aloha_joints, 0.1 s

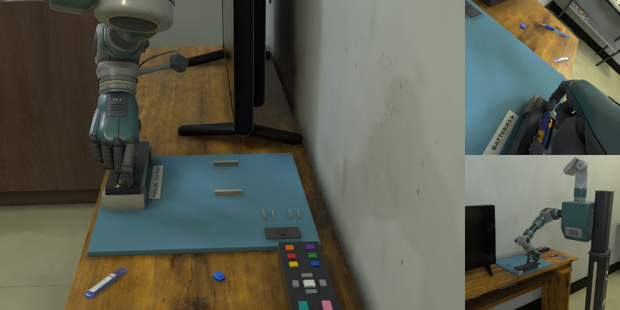R joints 80 10 -115 97 85 -100 -165, 392 -26 42, 0 1 -100, -24 -97 -1, 30, tips 17 16 107, 16 78 108, 7 45 65, -10 42 57, -21 41 52. Torso joints 625. Base. Camera 253 -1047 516, 27 88 -39, 95 -30 -1
[1.388, 0.180, -2.016, 1.688, 1.477, -1.748, -2.887, 0.31, 0.017, 0.016, 0.107, 0.016, 0.078, 0.108, 0.007, 0.045, 0.065, -0.010, 0.042, 0.057, -0.021, 0.041, 0.052, 0.625, 0.000, 0.000, 0.000]

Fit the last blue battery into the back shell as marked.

[1.393, 0.180, -2.011, 1.695, 1.483, -1.754, -2.882, 0.31, 0.016, 0.016, 0.107, 0.016, 0.078, 0.108, 0.007, 0.045, 0.065, -0.011, 0.042, 0.057, -0.021, 0.041, 0.053, 0.625, 0.000, 0.000, 0.000]
